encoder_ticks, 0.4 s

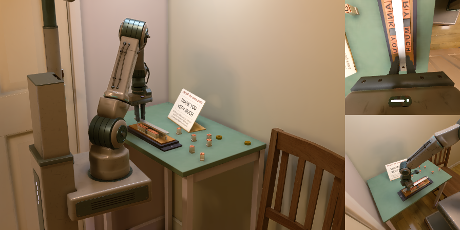R joints -35 29 23 108 -16 47 -32, 352 377 66, 0 -2 -100, -99 -15 0, 17. Torso joints 449. Base. Camera -496 -1549 843, 44 83 -34, 88 -47 0
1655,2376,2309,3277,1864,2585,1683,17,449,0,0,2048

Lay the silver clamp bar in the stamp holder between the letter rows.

1614,2402,2288,3249,1828,2631,1717,0,449,0,0,2048
